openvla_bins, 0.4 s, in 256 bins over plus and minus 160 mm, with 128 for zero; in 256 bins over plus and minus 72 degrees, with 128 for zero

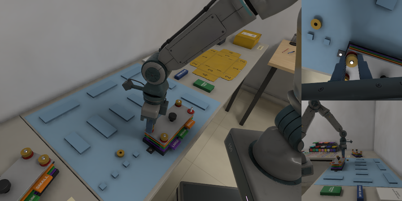R -1 87 614, -9 77 63, 25 -60 76, 23. Base. Camera 543, 9 -77 -63

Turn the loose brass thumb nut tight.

129 128 128 120 199 186 30 128 128 128
